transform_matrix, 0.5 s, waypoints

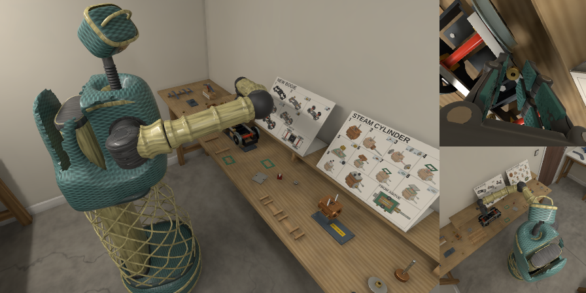R 681 255 114, 1 -1 -100, 80 -61 1, 24. Base. Camera 226 -985 883, 19 78 -60, 96 -26 -4
matrix: 0.606 0.796 0.007 0.681 0.796 -0.606 -0.013 0.255 -0.006 0.014 -1.000 0.114; gripper: 0.024
base: 0.000 0.000 0.000

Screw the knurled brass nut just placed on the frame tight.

matrix: 0.609 0.793 0.008 0.682 0.793 -0.609 -0.013 0.254 -0.006 0.014 -1.000 0.114; gripper: 0.000
base: 0.000 0.000 0.001
